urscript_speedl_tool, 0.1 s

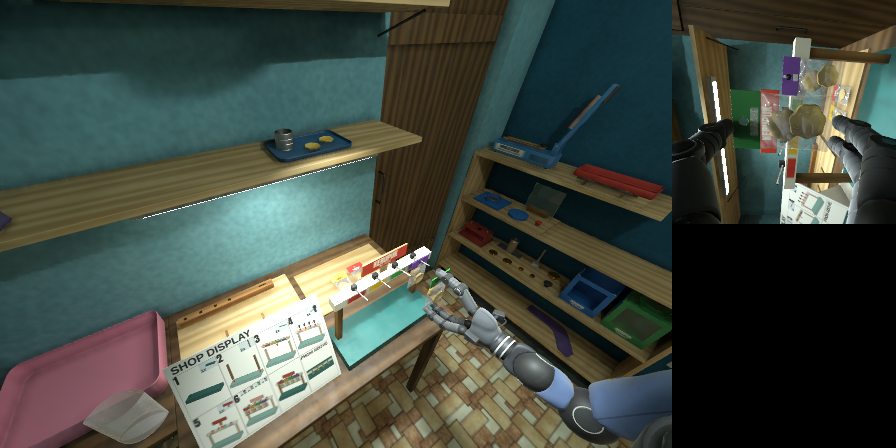R 297 617 460, -54 5 84, 3 100 -5, 128, tips 0 -77 177, 15 73 178, -15 73 178. Base. Head -11 37. Camera 910, 0 61 79, 100 1 0

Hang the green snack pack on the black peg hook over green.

speedl(in_tool([-0.061, 0.102, 0.105, 0.00, 0.00, 0.00]), a=5)
rq_move(66)
set_thumb([0.000, 0.000, 0.000])
set_index([0.000, 0.000, 0.000])
set_middle([0.000, 0.000, 0.000])
set_base([0.000, 0.000, 0.00])
set_head([0.00, 0.00])
